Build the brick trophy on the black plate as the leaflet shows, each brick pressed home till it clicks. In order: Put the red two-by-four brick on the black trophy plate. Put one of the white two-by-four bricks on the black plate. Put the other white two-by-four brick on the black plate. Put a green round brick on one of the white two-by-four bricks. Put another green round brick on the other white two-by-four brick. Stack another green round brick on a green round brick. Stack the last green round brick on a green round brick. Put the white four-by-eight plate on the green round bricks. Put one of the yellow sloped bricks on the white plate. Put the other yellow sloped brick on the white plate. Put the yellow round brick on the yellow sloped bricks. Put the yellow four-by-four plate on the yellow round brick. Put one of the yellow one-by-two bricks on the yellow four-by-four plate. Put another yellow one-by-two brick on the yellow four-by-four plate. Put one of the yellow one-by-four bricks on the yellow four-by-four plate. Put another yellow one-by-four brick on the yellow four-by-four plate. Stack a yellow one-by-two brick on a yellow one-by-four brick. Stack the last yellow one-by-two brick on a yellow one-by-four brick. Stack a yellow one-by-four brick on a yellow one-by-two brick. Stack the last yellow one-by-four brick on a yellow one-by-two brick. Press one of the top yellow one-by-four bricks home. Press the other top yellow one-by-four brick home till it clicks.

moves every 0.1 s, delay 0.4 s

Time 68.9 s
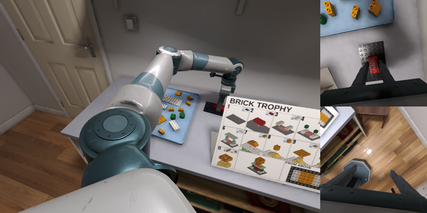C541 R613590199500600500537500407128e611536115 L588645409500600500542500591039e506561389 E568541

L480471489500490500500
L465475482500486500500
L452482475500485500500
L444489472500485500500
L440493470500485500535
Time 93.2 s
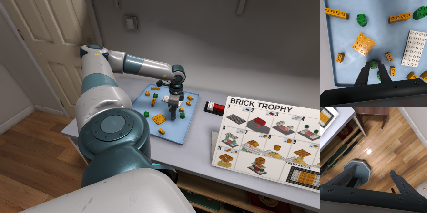C541 R613589199500600500537500407128e611535115 L518645391500600500523500597030e436557383 E568541

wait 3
L500491499
L503482500500501500500
L513473505500502500500
L525470510500503500500
L539474515500504500500
L550481519500504500500
L556487521501504500500
L558491522501504500500e560496517
L559493522501504500500e561494513
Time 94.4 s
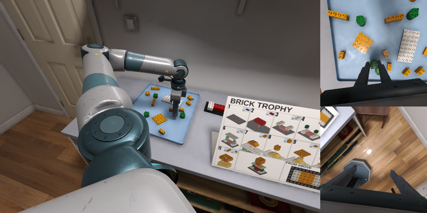C541 R613589199500600500537500407128e611535115 L522638393500600499525500597030e438557384 E568541

Re500498500 L559493522501504499500e562493510
L559494523501505499500e562493506
L558495523501505499500e563496504
L556498522501504499500
L552503520501504500500
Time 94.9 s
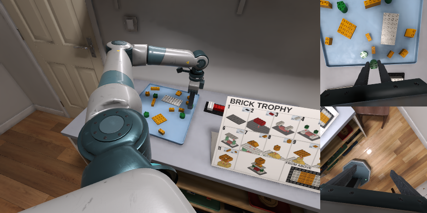C541 R613590199500600500537500407128e611535115 L544633402499600499530501595030e461556391 E568541

L541510515501504499500
L528515511501504499500
L514515506501503499500
L506511502
L501506500
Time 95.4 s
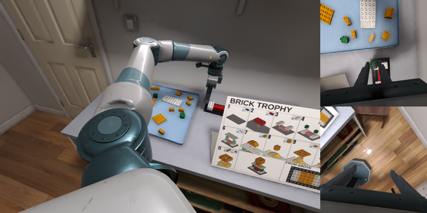C541 R613590199500600500537500407128e610534115 L569632411500600499536501593030e487553392 E568541

hold
hold
hold
hold
L499499499500501500500
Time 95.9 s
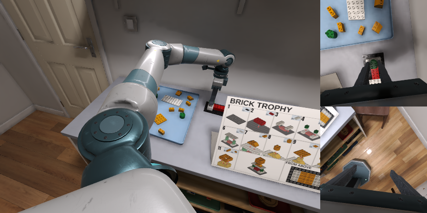C541 R613589199500600500537500407128e610534115 L577637414500600500540500592030e496556391 E568541

L500499498500502500500
L500500498
L500501499
L499502499
L499503499
L499504499
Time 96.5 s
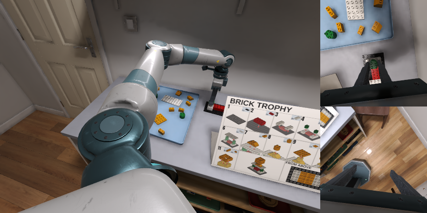C541 R613590199500600500537500407128e610534115 L577638414500600499541500591030e495556391 E568541

L500505499
L500507499
L500510499
L499511499
L499509499
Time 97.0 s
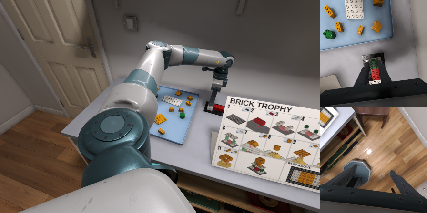C541 R613590199500600500537500407128e610534115 L577639414500600499542500591030e496557391 E568541

hold
hold
L499505499
L499501499
L499500499
L499500499500501500510
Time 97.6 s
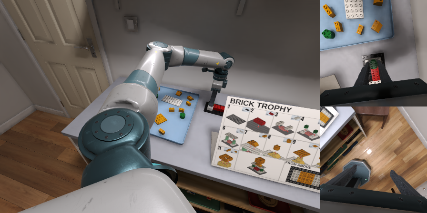C541 R613590199500600500537500407128e611534116 L577640415500600500542500591030e497557392 E568541

L499500499500501500509
L499499499
L499497499500500500500
L499496499
L500488499
L499480499500501500500
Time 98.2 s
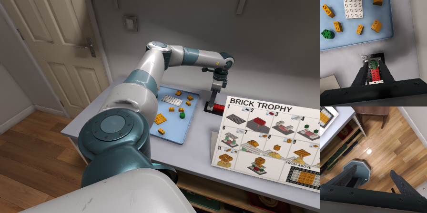C541 R613589199500600500537500407128e610534115 L577640414500600500542500591039e496557391 E568541

L493474496500508500500
L485474492500516500500
L472479487500522500500
L463486483500524500500
L455493479500524500500e455497501
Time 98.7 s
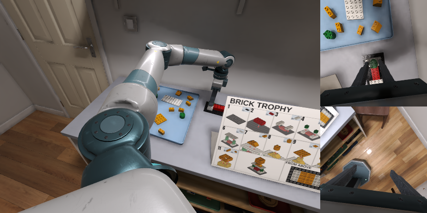C541 R613589199500600500537500407128e610534115 L577636414500600500543500590039e495555391 E568541

L452497477500524500507e452498500
L450500476500524500500
L449502476499524501500
L449503477499524501500
L450504477499524501500
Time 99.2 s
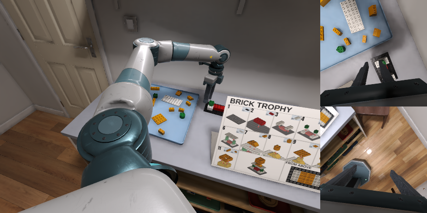C541 R613589199500600500537500407128e610534115 L564630408500600500569499572039e477553393 E568541

L453507478499524500500
L458511480499524500500
L468514484500524500500
L478516489500523500500
L488515494500519501500
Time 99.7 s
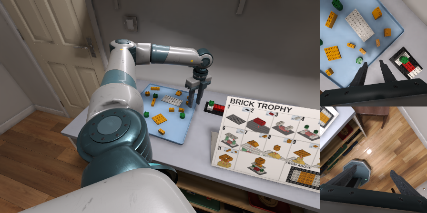C541 R613590199500600500537500407128e611534115 L544631400500600500589500546046e460555391 E568541

L494512497500514501500
hold
L499502499500503500500
hold
hold
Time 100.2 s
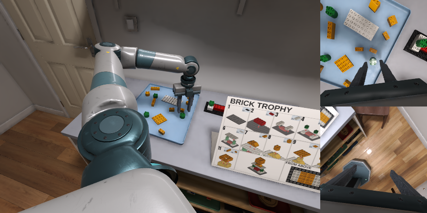C541 R613590199500600500537500407128e611534115 L531638394500600500599500511046e447556388 E568541

L500503499
L500507499500501500500
L500512499
L499514499
L499513499
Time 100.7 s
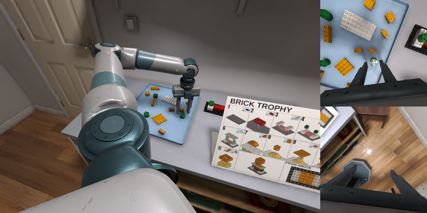C541 R613590199500600500537500407128e611534115 L531639394500600500600500507046e447556388 E568541

L499510499
hold
hold
hold
L500499499500500500460
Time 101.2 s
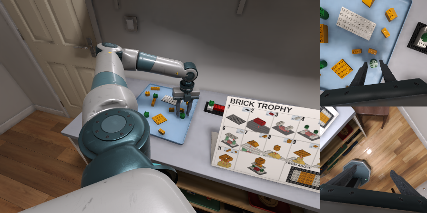C541 R613590199500600500537500407128e611534115 L531644394500600500600500506046e449557388 E568541

L500499499500500500460
L500499499500500500460
L499499499500500500490
L499499499500500500490
L499499499500500500490
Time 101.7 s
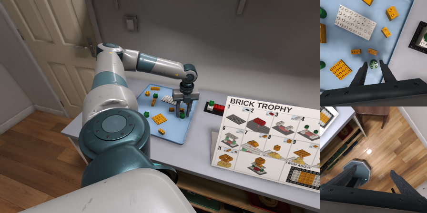C541 R613590199500600500537500407128e611534115 L531645394500600500600500506030e449557388 E568541

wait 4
L501490499500501500500
L505482500500503500500
L518475502500506500500
L533474505500509500500
Re501501501 L548478507500510500500e547495511
L558484509500511500500e558494512
L563488510501511500500e563494510
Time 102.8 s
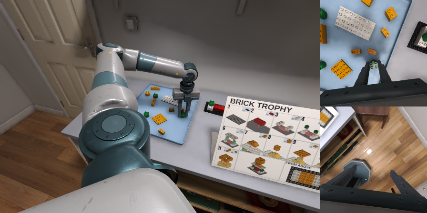C541 R613590199500600500537500407128e611534115 L532642394500600500600500504030e450557388 E568541

L565490510501511499500e565494505
L564492510501511499500
L564492510501511499500
L565492509501511499500
L565493509501510499500
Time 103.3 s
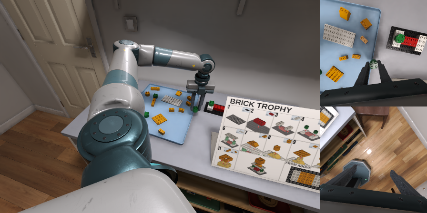C541 R613590199500600500537500407128e611535115 L554635397499600499599501489030e473555392 E568541

L563496509501510500500
L559500509501510500500
L547508507501511499500e554504487
L533514505501511499500
L518515503501508499500
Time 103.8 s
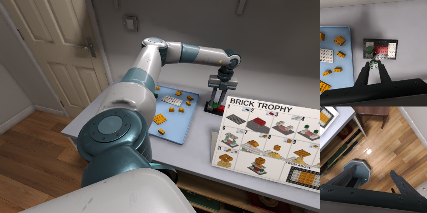C541 R613590199500600500537500407128e610534115 L582632401500600499596500473030e501554390 E568541

L507512501501505499500
L501507500
hold
L499500500
hold
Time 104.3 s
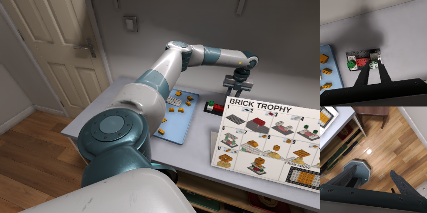C541 R613590199500600500537500407128e610535115 L598636404500600500591500460030e516556386 E568541

hold
hold
L499500499
L500501498
L500502498
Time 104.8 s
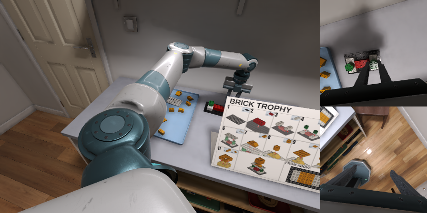C541 R613590199500600500537500407128e610535115 L599638404500600500591500458030e516557386 E568541

L500503499
L499504499
L499506499
L499507499
L499510499
L499511499
